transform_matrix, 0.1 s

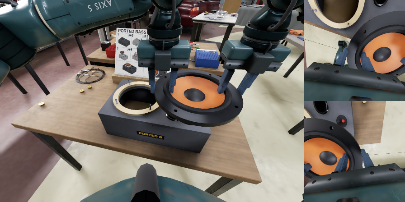R 374 -227 327, 1 1 -100, -13 -99 -2, 40. L 389 -41 326, -2 -2 -100, -13 -99 3, 40. Base. Head -2 43. Camera 114 -3 533, 73 -3 -68, -4 -100 0
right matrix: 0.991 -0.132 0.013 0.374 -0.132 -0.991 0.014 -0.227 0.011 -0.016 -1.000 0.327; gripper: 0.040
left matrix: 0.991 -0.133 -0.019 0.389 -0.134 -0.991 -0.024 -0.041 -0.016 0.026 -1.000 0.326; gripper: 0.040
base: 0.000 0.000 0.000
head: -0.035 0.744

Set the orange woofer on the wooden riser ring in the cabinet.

right matrix: 0.995 -0.096 0.005 0.370 -0.096 -0.995 -0.005 -0.228 0.006 0.004 -1.000 0.330; gripper: 0.027
left matrix: 0.994 -0.107 -0.006 0.392 -0.107 -0.994 -0.013 -0.038 -0.004 0.013 -1.000 0.331; gripper: 0.027
base: 0.020 0.033 -0.029
